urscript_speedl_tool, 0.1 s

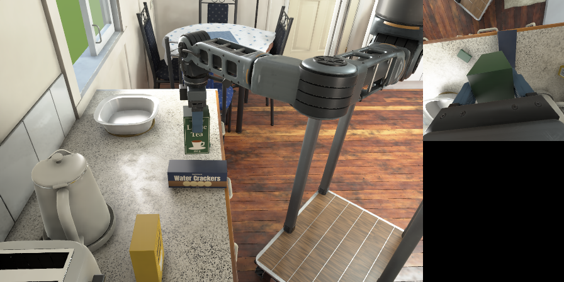R -38 498 785, 0 100 0, 10 0 -100, 68. Camera 694, 1 59 81, 100 -1 0

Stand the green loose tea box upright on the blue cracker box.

speedl(in_tool([-0.003, 0.125, 0.022, 0.01, 0.01, 0.25]), a=5)
rq_move(86)
